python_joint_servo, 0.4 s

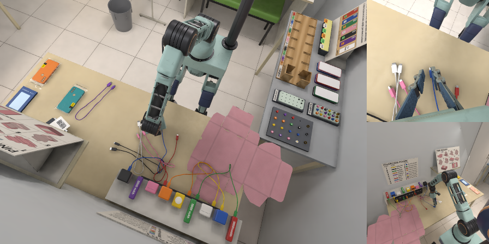R joints 6 50 1 96 -8 56 143, 443 -69 49, -38 -7 -92, -58 80 18, 22. Torso joints 381. Base. Camera 819 102 1105, -38 -4 -92, -34 93 10
arm.servo_j([0.112, 0.879, 0.020, 1.671, -0.142, 0.982, 2.489])
arm.gripper.move(0.022)
torso.move(0.381)
base.move(0.000, 0.000, 0.000)

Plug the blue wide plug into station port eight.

arm.servo_j([-0.044, 0.803, -0.071, 1.821, -0.223, 0.816, 2.680])
